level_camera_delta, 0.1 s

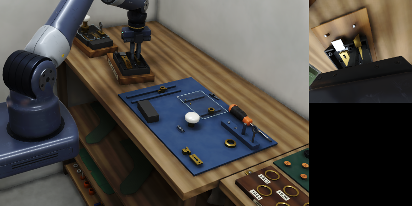R -33 707 1486, 0 100 0, 95 0 32, 12. Base. Camera 755, 4 53 85, 100 -7 0

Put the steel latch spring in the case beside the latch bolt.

R500495500 B500500500
